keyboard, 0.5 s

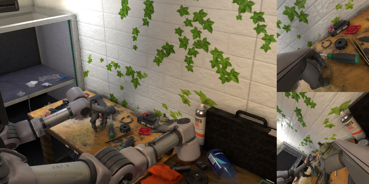R 35 609 982, -84 15 52, 54 15 83, 3, tips 28 65 99, 26 105 125, 5 60 123, -11 54 122, -40 102 103. L -209 745 1208, 0 100 1, -57 0 -82, 35, tips 15 -21 124, 23 -71 125, 5 -71 125, -11 -40 62, -27 -37 56. Base. Camera 1462, -1 43 90, 100 3 0

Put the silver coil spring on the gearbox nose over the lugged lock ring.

R> x3 L> r18 x15 ring 0 -1 -3 little 0 -1 -3
